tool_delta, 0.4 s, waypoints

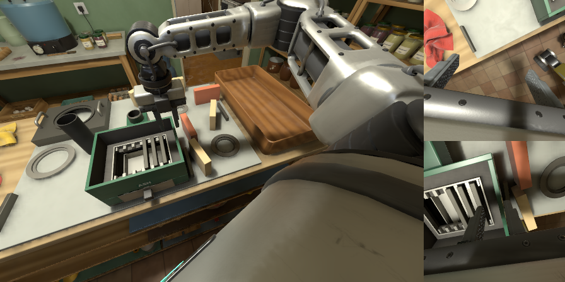R -125 310 326, 0 100 0, 94 0 33, 32. L -414 184 62, -16 97 20, 91 22 -35, 110. Base. Head -38 50. Camera 473, 0 76 64, 100 0 0

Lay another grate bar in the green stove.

R575631507500500501500 L501500499
